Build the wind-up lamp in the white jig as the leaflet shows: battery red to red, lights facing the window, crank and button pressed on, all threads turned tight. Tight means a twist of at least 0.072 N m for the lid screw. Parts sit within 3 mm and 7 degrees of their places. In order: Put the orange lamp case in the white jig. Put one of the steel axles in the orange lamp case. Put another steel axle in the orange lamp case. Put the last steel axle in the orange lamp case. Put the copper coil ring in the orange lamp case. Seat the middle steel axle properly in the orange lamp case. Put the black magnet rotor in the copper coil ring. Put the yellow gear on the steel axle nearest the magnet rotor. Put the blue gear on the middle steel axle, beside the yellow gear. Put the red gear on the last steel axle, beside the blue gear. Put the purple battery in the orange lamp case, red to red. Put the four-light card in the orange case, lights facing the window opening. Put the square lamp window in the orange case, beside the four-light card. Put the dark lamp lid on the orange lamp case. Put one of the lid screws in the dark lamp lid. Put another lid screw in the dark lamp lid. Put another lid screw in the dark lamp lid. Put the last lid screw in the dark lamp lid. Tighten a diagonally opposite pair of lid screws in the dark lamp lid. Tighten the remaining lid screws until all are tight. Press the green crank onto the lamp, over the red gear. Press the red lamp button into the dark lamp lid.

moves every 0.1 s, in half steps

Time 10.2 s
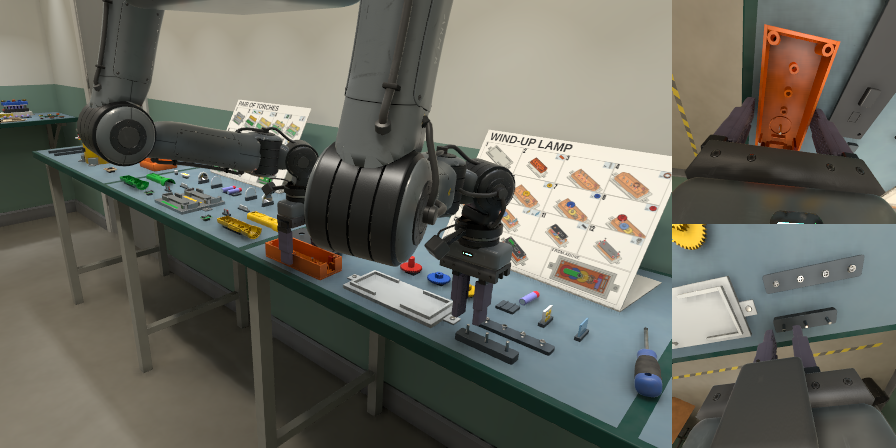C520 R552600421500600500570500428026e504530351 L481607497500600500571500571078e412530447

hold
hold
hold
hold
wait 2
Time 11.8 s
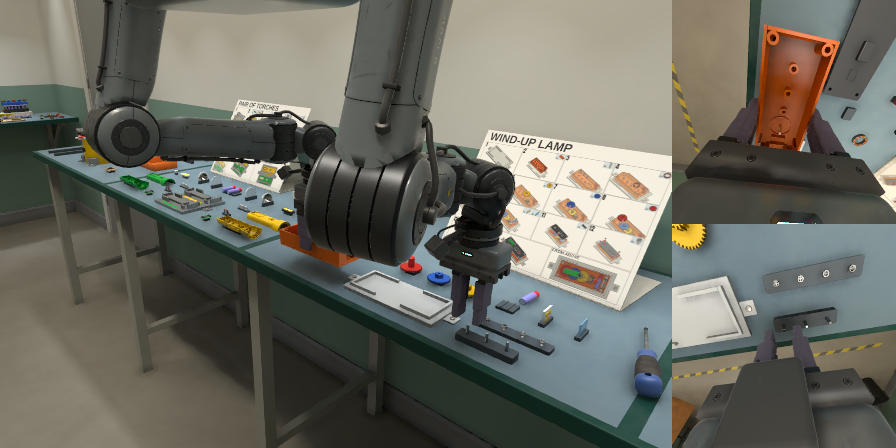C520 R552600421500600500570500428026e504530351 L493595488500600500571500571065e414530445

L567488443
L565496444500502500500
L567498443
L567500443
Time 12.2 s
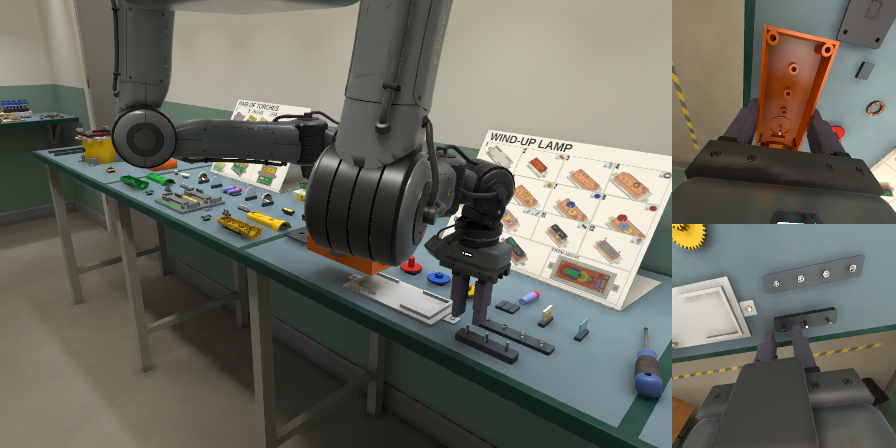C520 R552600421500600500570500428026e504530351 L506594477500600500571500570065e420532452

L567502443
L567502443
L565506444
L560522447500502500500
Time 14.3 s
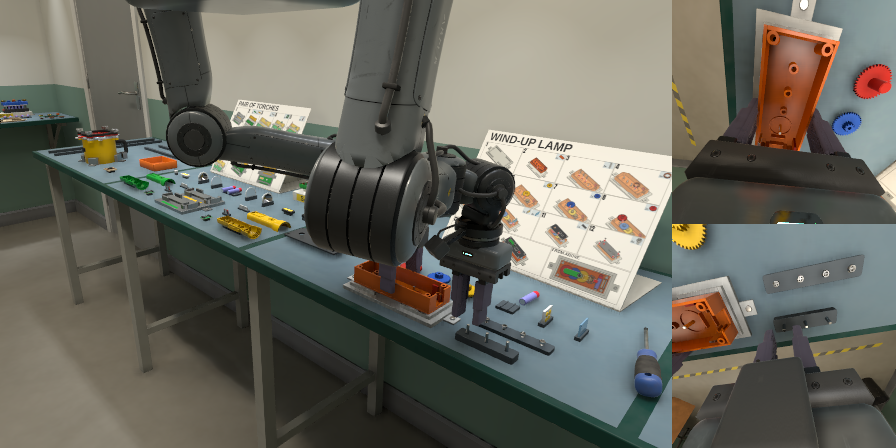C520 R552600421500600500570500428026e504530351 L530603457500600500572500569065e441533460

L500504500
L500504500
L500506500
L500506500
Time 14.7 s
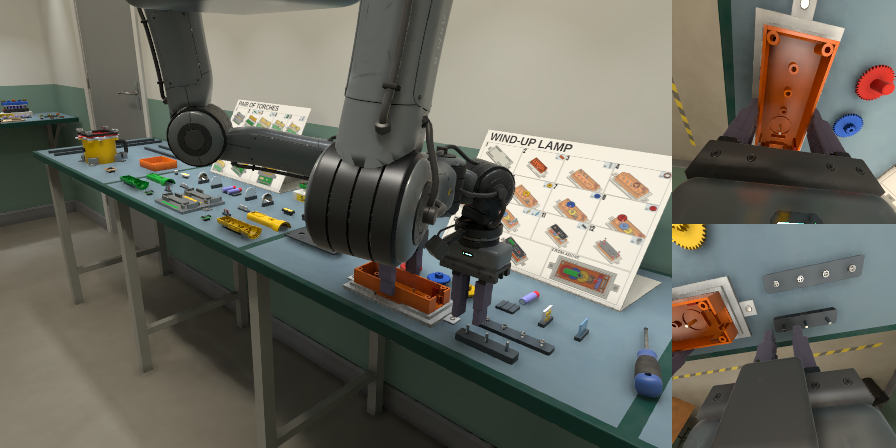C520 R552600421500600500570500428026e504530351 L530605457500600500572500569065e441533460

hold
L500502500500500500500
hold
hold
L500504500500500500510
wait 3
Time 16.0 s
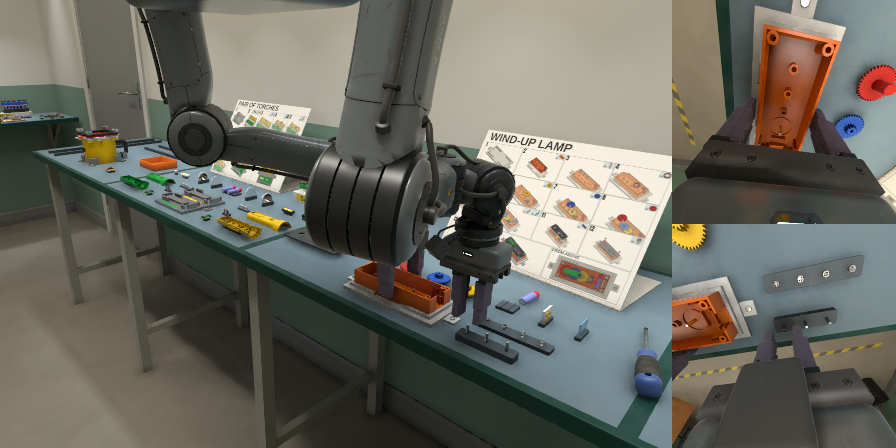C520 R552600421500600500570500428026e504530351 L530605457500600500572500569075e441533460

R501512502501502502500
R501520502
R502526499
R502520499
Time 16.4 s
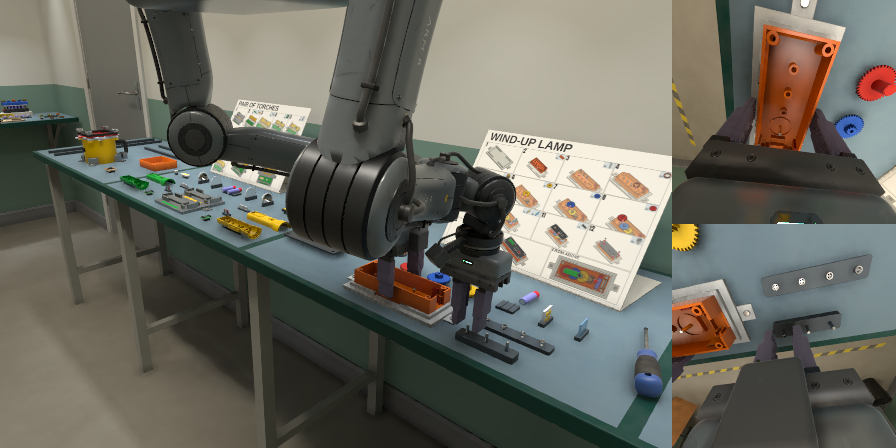C520 R552604421499600500569501428026e499530356 L530605457500600500572500569075e441533460

R500510500
R500504500
hold
hold
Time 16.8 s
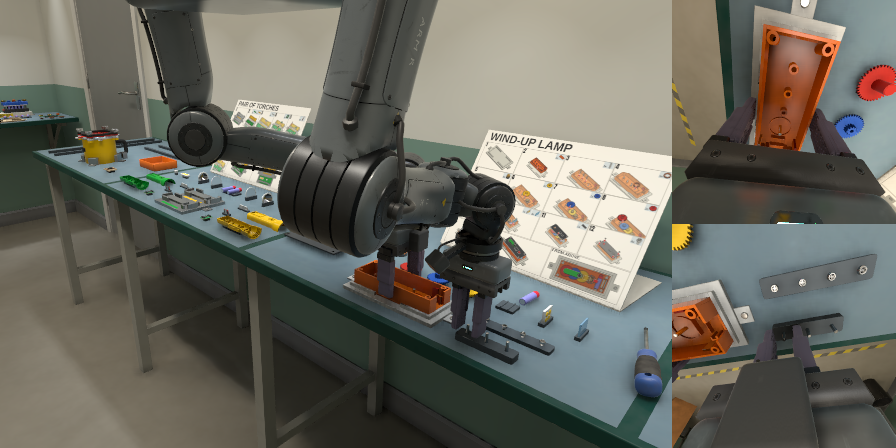C520 R552606421499600500569501428026e498530357 L530605457500600500572500569075e441533460

R500500500500500500474
hold
hold
hold
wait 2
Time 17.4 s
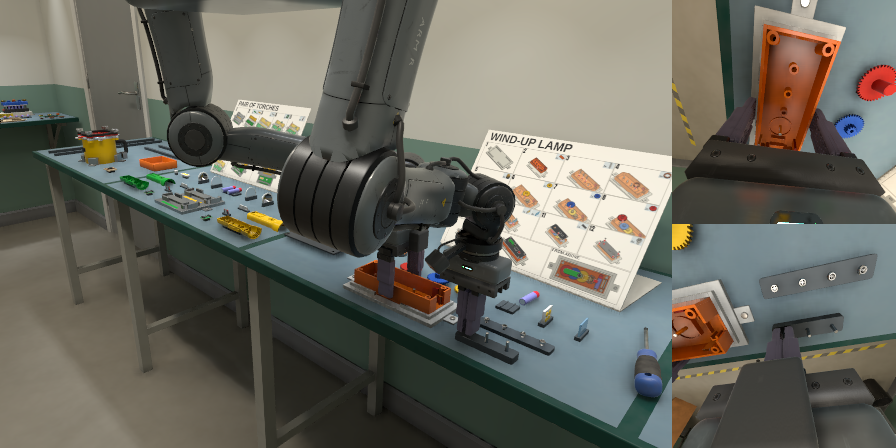C520 R552606421499600500569501428004e498530357 L530605457500600500572500569075e441533460

hold
hold
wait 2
L500492500
R500496500 L500484500
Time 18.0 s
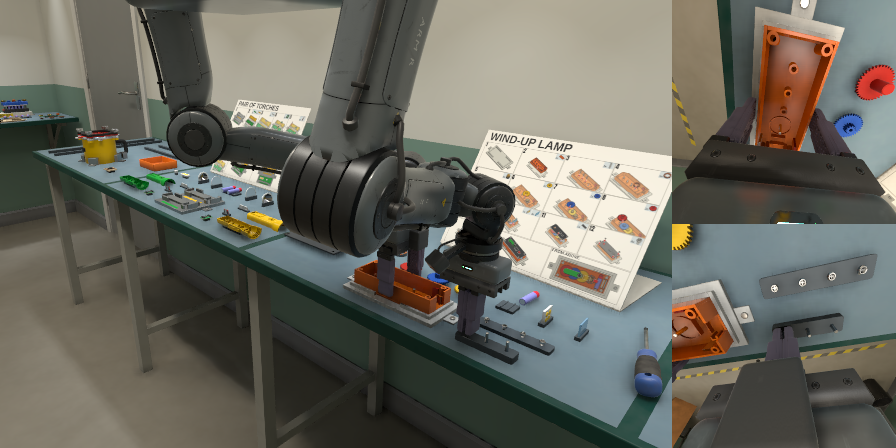C520 R552606421499600500569501428004e498530357 L530604457500600500572500569075e441533460

R500484500 L500476500
R501472502 L499472503500500500469
R494468515 L498476517
R482466530 L496484539
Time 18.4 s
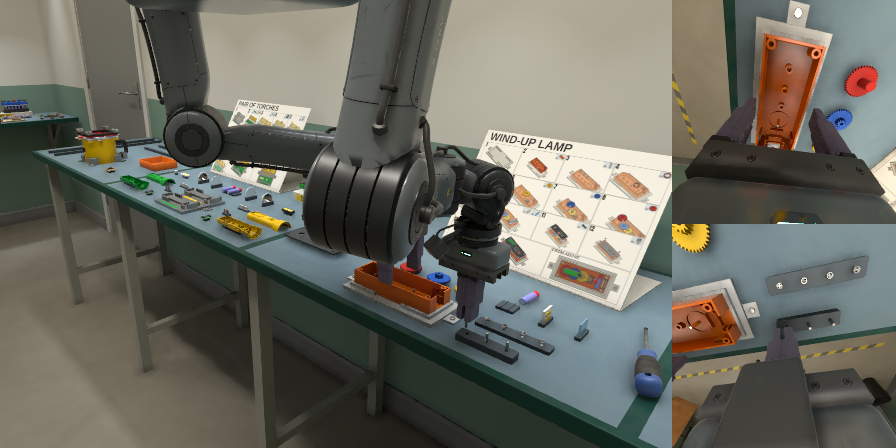C520 R552601422500600500569500428004e504530353 L530599458500600500572500569075e440533459

R470460553 L493486567
R461454567 L490486587
R458470570 L489486597
R455490572 L489488597
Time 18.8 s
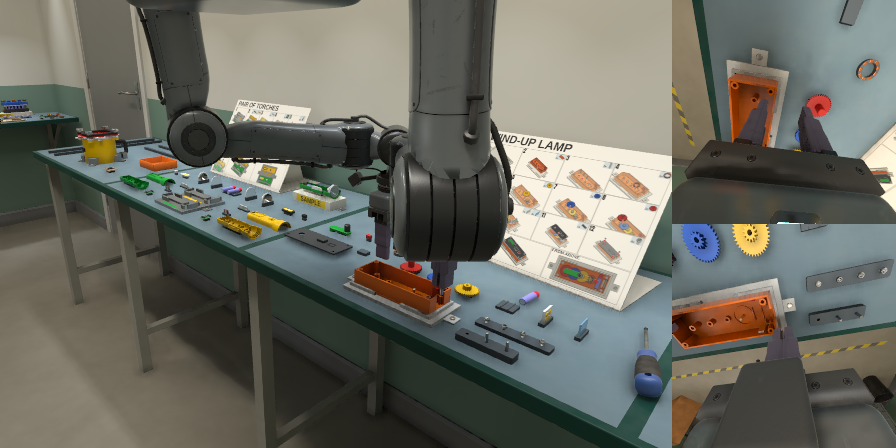C520 R544593435500600500569500428004e521532354 L528596476500600500572500569044e440533459

R452498576 L486490596
R456500574 L488492595
R461504567 L491492596
R465504558 L491492596
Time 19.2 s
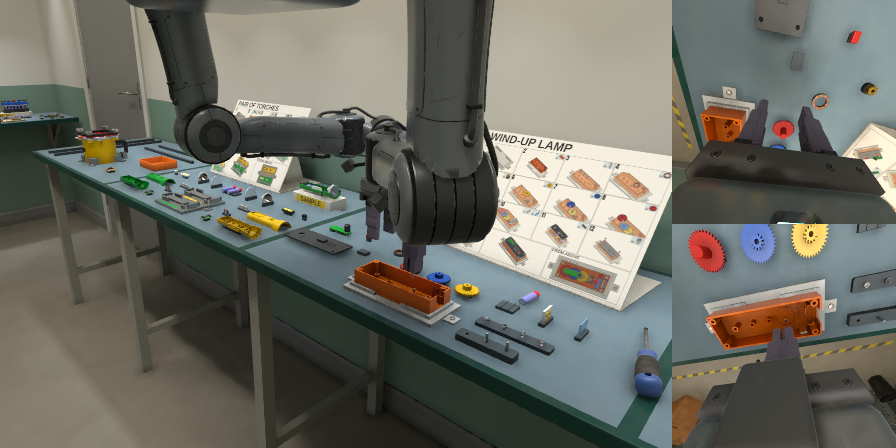C520 R533593452500600500569500428004e523533368 L525594500500600500572500569044e443533462

R475506538 L488494595
R486508521 L490494594
R496520509 L489496585
R499530503 L493498575
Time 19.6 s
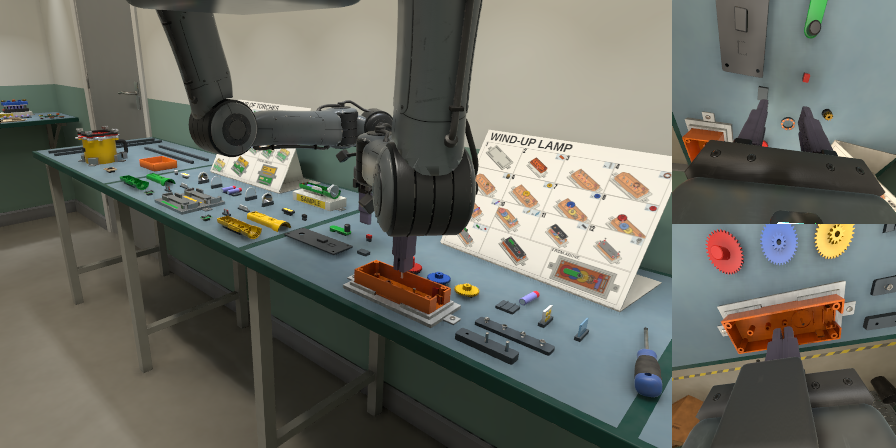C520 R531596457499600500569501428004e520533373 L522593520500600500572500569044e449531469

R497528499 L494502551
R499520498 L495504528
R501510497 L499504510
hold
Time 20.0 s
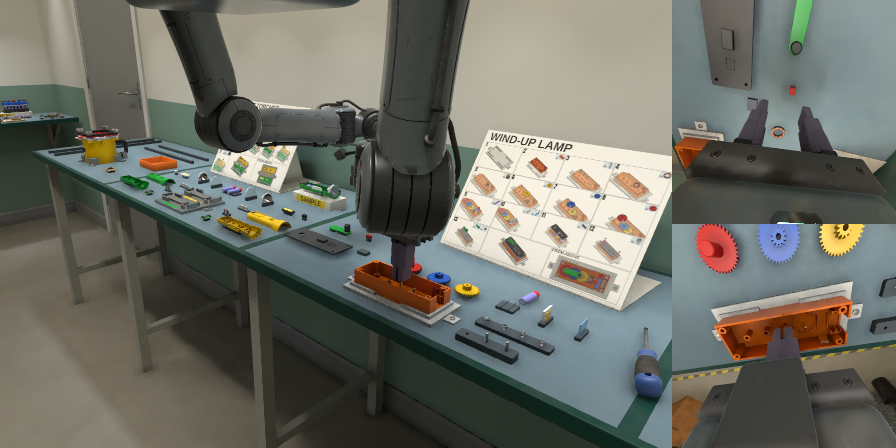C520 R530600457499600500569501428004e515533374 L521593526500600500572500569044e451530473

L501500502
hold
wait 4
R501502497
R501504497
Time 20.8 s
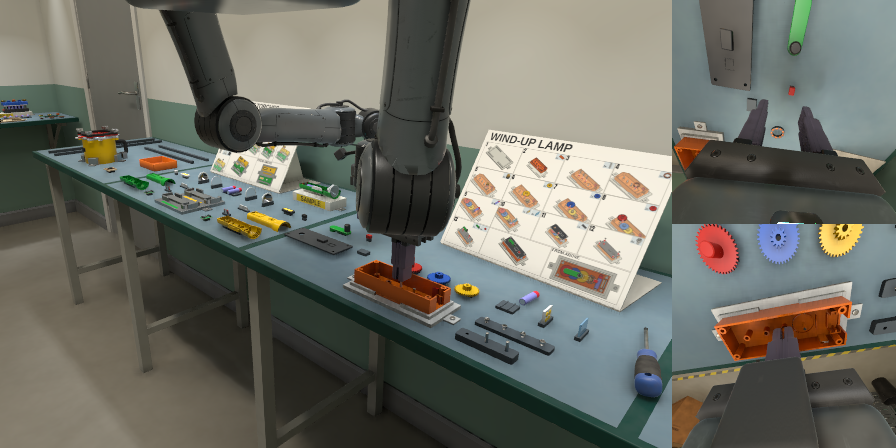C520 R530600457499600500569501428004e515533374 L521593526500600500572500569044e451530474

R502504499
R500504500499500498500
R500504500
R500506500
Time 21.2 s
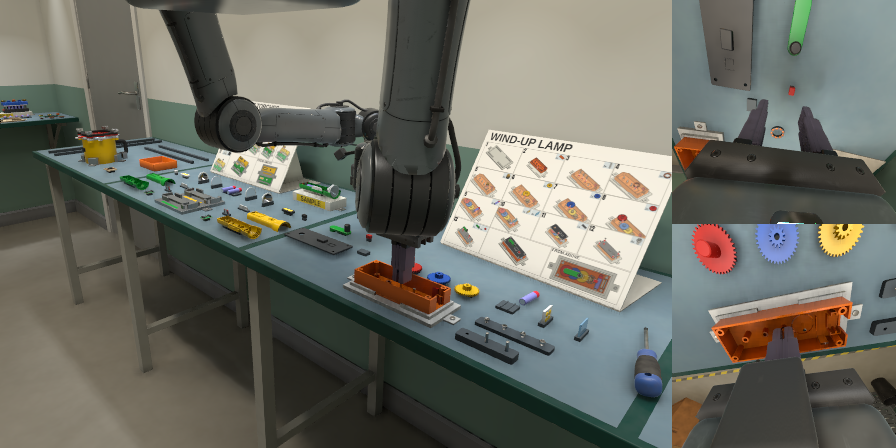C520 R530601456500600500569500428004e515533374 L521593526500600500572500569044e451530474

R500506500
R500508500e485500506
R500510500
R500512500
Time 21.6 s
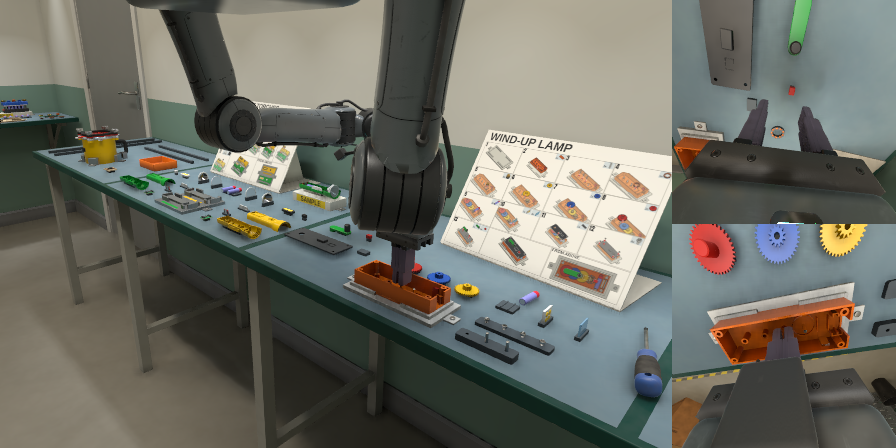C520 R530602456500600500569500428004e513533375 L521593526500600500572500569044e451530474

R500514500
R500512500
R500500500
hold
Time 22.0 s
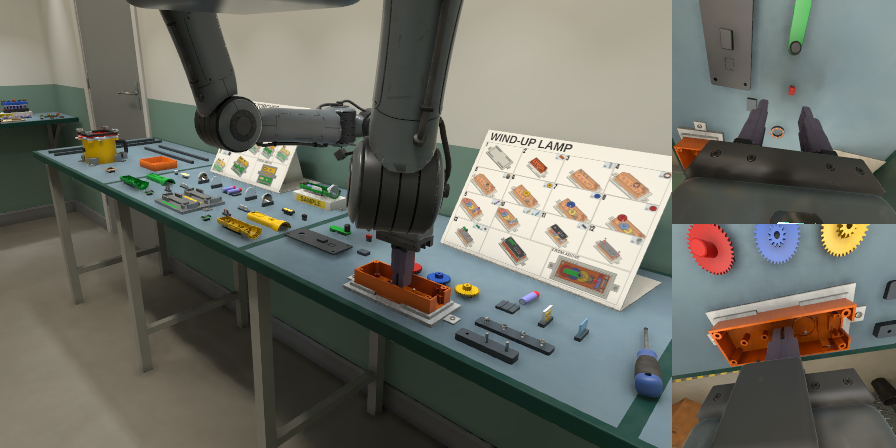C520 R530603456500600500569500428004e513533375 L521594526500600500572500569044e451530474

hold
hold
hold
hold
R500500500500500500512
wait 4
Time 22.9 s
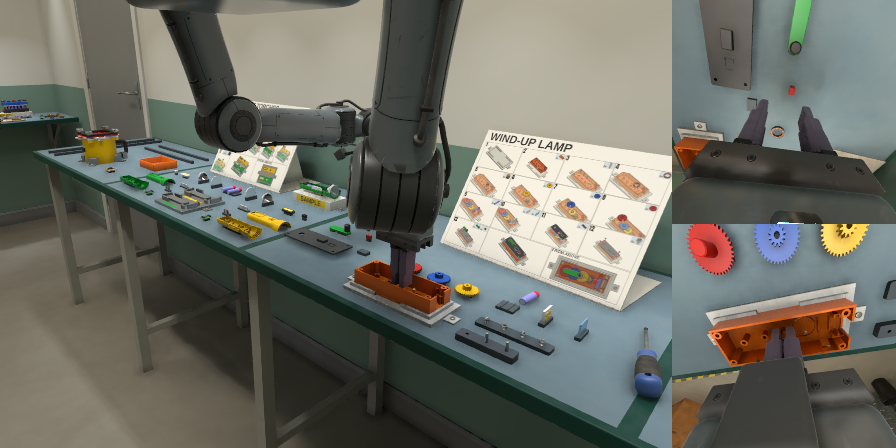C520 R530603456500600500569500428014e512533375 L521593526500600500572500569044e451530474

hold
hold
hold
R500486500
R501474497500500500511
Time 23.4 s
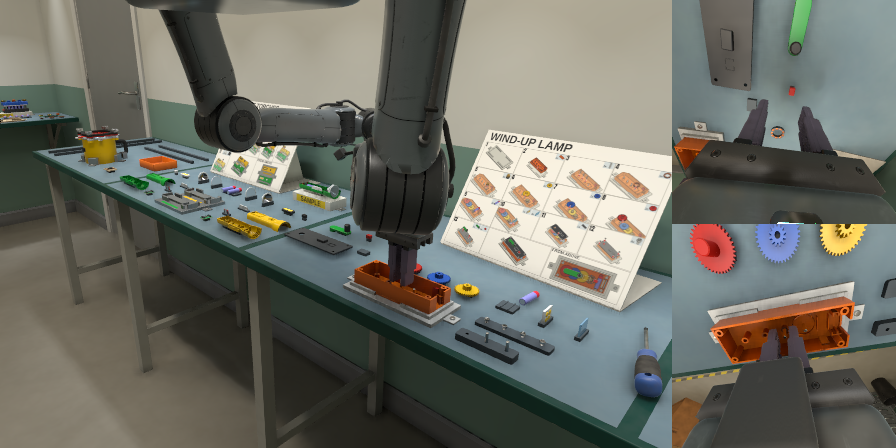C520 R530601456500600500569500428016e514533375 L521593526500600500572500569044e451530474

R512474484
R522478465
R537484442
R549492423
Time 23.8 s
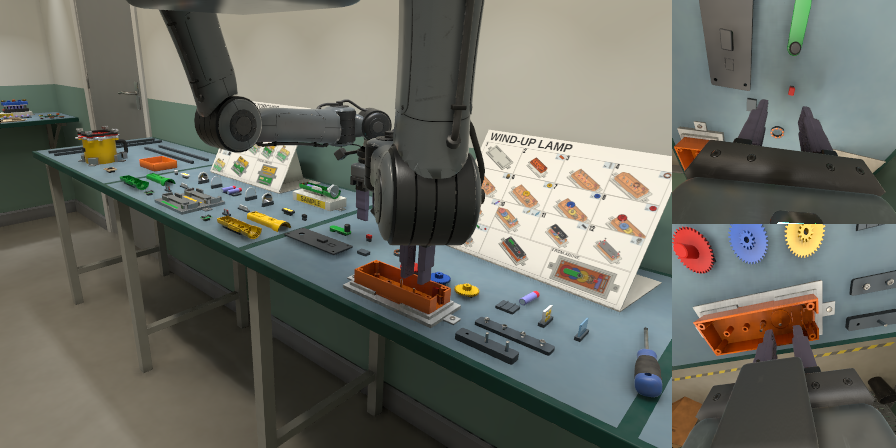C520 R535597449500600500569500428027e519533367 L521593526500600500572500569044e451530474

R556496415
R556498415
R555502418
R555506418500500500500
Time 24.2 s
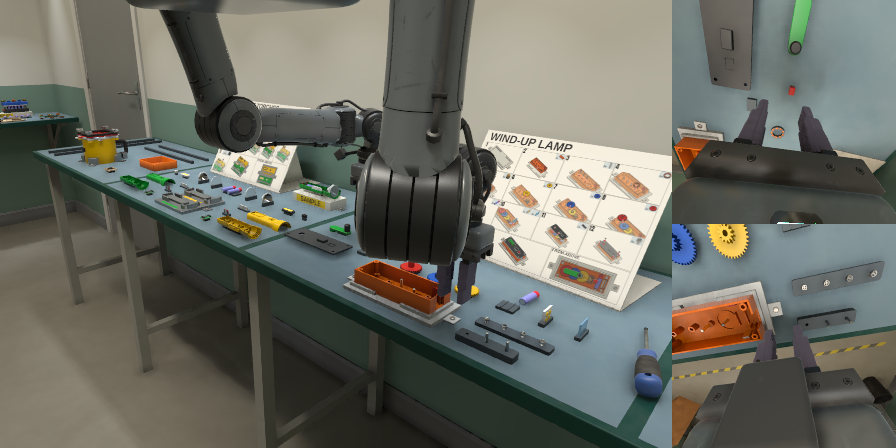C520 R550596428500600500569500428027e514532353 L521593526500600500572500569044e451530474

R550510425
R543514436
R531516456
R516514475
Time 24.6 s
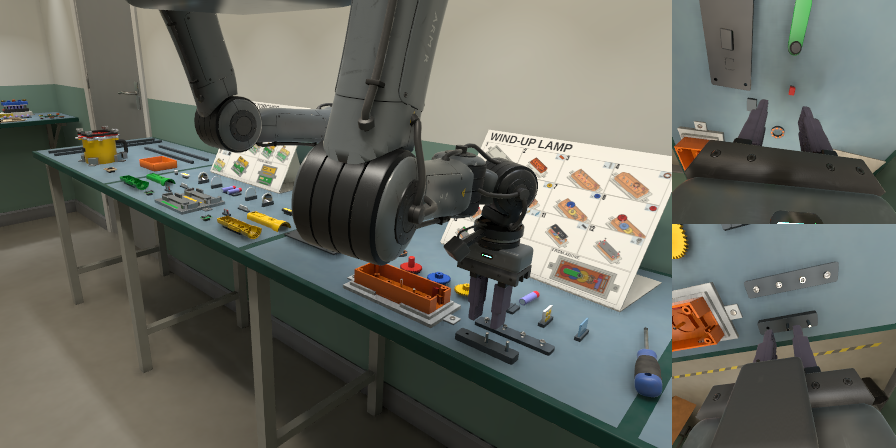C520 R558599415499600500569501428027e502530352 L521593526500600500572500569044e451530474

R506508490
hold
hold
hold
hold
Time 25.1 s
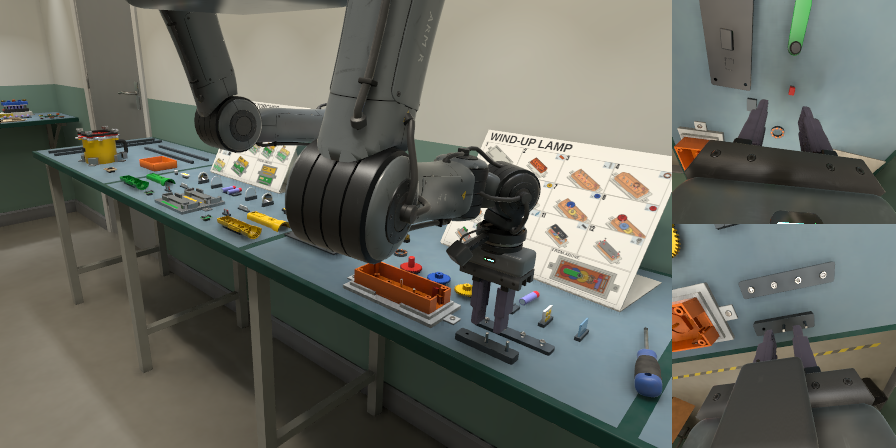C520 R558600415500600500569500428027e500529352 L521593526500600500572500569044e451530474

hold
hold
R500506500
R500512500
R498520501
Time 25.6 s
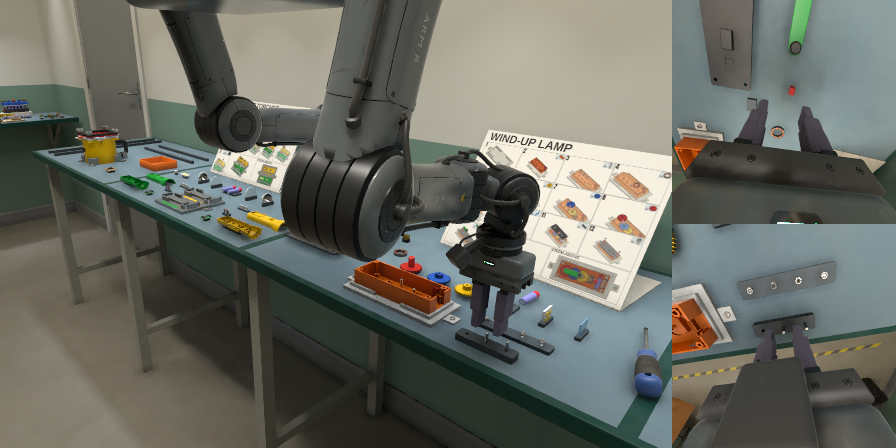C520 R558602415500600500569500428027e499529353 L521593526500600500572500569044e451530474

R498526501
R500520500
R500512500
hold
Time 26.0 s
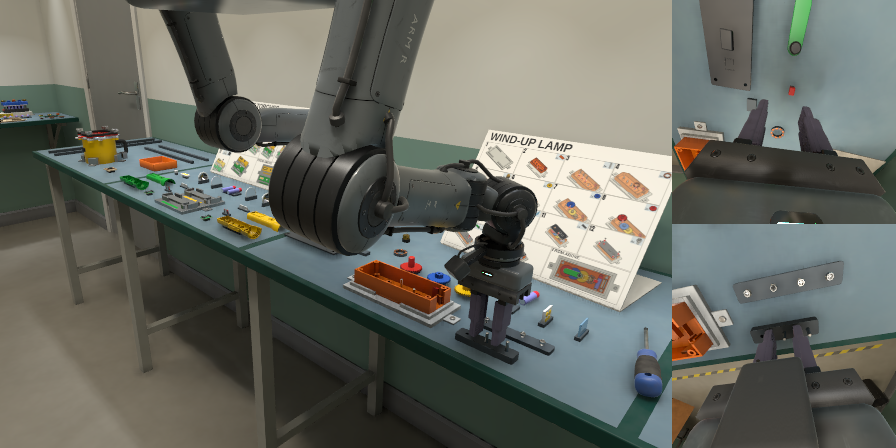C520 R558606415500600500569500428027e497529357 L521593526500600500572500569044e451530474

hold
R500500500500500500473
hold
hold
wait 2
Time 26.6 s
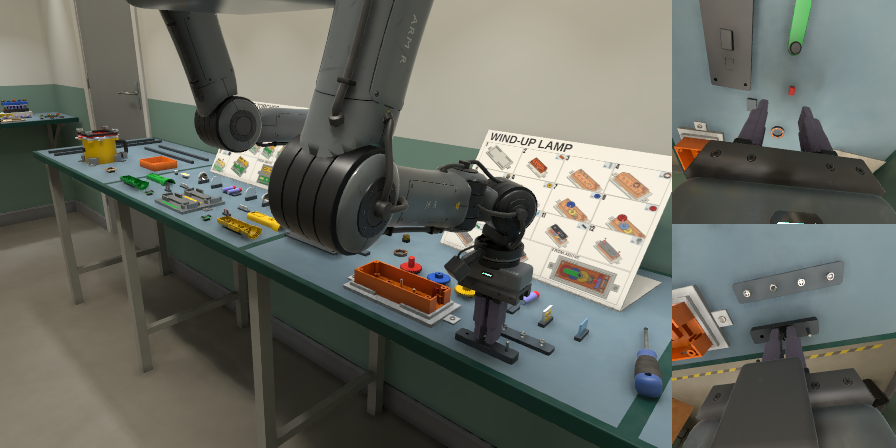C520 R558606415500600500569500428005e496529357 L521593526500600500572500569044e451530474

hold
hold
hold
R500484500
R499468503
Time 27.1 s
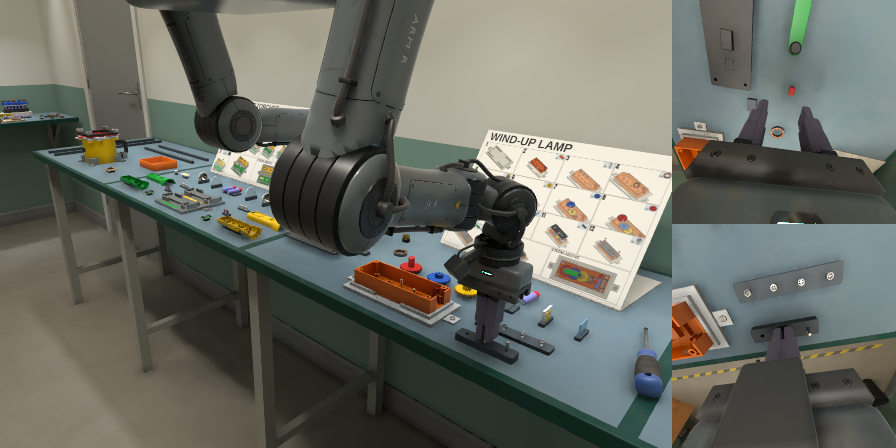C520 R558604415500600500569500428004e497529356 L521593526500600500572500569044e451530474

R492466515
R479468532
R464460556
R452454571
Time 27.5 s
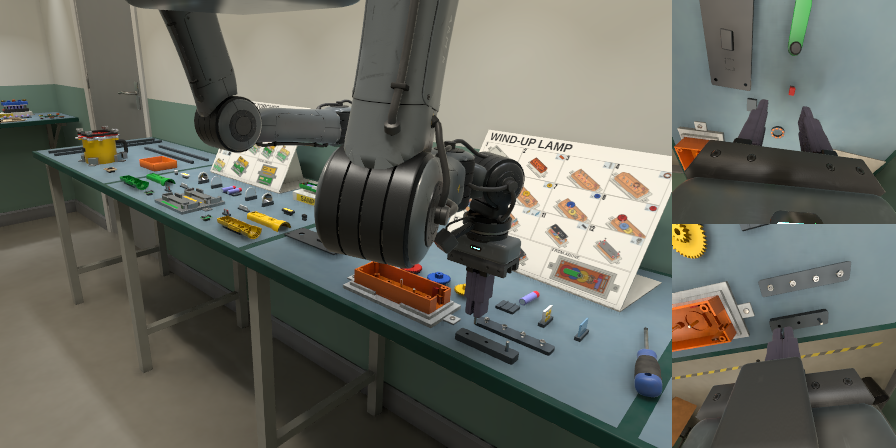C520 R553596422500600500569500428004e509530350 L521593526500600500572500569044e451530474

R447470574
R445490575
R443498579
R445498580
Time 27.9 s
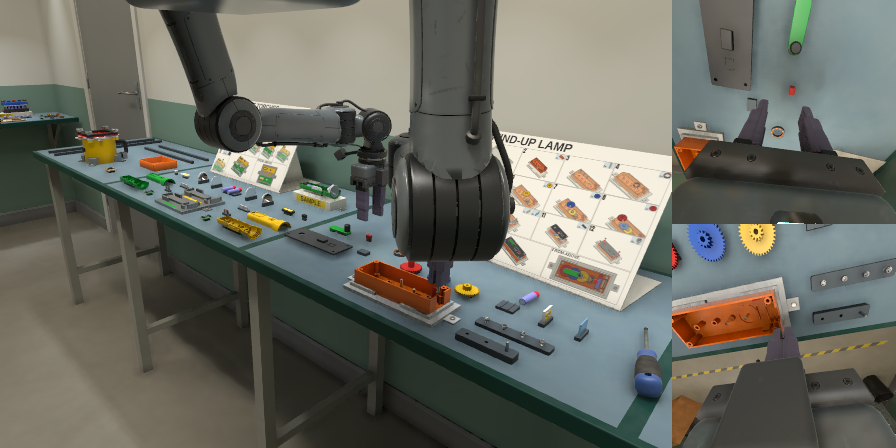C520 R543592436500600500569500428004e523532356 L521593526500600500572500569044e450530474

R447500579
R447502579
R450502571
R457504560
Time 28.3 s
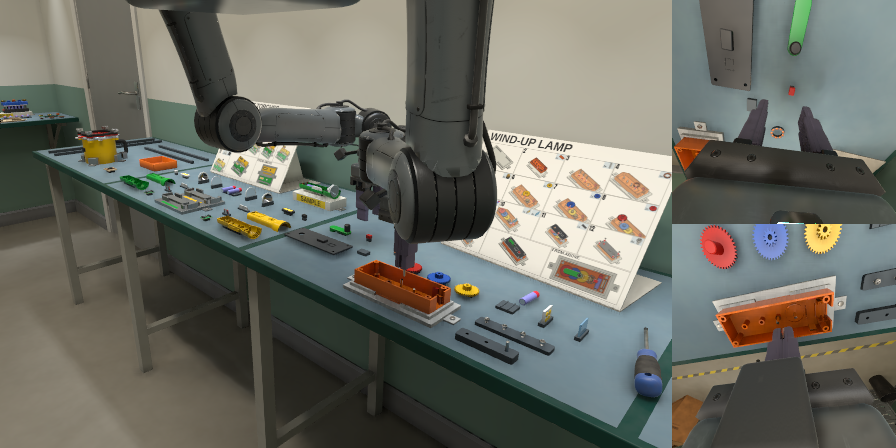C520 R531593454500600500569500428004e523533371 L521593526500600500572500569044e450530474

R472506540
R483506523e485498531
R494516510
R499524503
